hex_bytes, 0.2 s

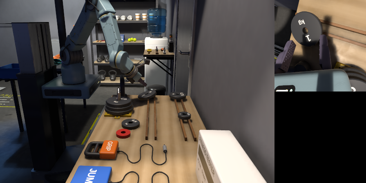R 34 315 1091, 63 71 32, 39 6 -92, 52. Base. Camera 424, 0 31 95, 100 1 0

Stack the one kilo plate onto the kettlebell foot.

83A7DE92A7CA729668478800800800
